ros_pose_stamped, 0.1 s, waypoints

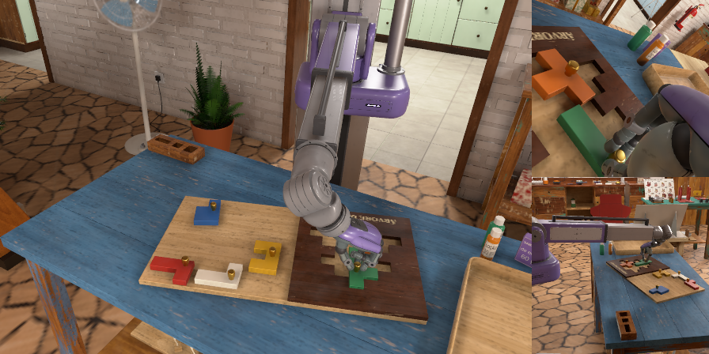R 727 64 45, -2 5 -100, -32 94 6, 6, tips 15 35 122, 24 53 121, 6 59 123, -8 30 68, -17 31 60. Camera 1398 -34 661, -83 -11 -54, -15 99 3
pose: {position: {x: 0.7273, y: 0.0641, z: 0.0445}, orientation: {x: 0.164, y: -0.986, z: -0.028, w: 0.004}}
gripper: {position: 0.0057}
thumb: {thumb_x: 0.0149, thumb_y: 0.0354, thumb_z: 0.1221}
index: {index_x: 0.0235, index_y: 0.0533, index_z: 0.1207}
middle: {middle_x: 0.0063, middle_y: 0.0589, middle_z: 0.1231}
ring: {ring_x: -0.0076, ring_y: 0.0299, ring_z: 0.0677}
little: {little_x: -0.0169, little_y: 0.0306, little_z: 0.0601}

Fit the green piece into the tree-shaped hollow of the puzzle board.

pose: {position: {x: 0.7272, y: 0.0642, z: 0.0455}, orientation: {x: 0.167, y: -0.985, z: -0.033, w: 0.003}}
gripper: {position: 0.0096}
thumb: {thumb_x: 0.0149, thumb_y: 0.0331, thumb_z: 0.1224}
index: {index_x: 0.0237, index_y: 0.0551, index_z: 0.1220}
middle: {middle_x: 0.0063, middle_y: 0.0614, middle_z: 0.1236}
ring: {ring_x: -0.0076, ring_y: 0.0298, ring_z: 0.0674}
little: {little_x: -0.0160, little_y: 0.0307, little_z: 0.0604}
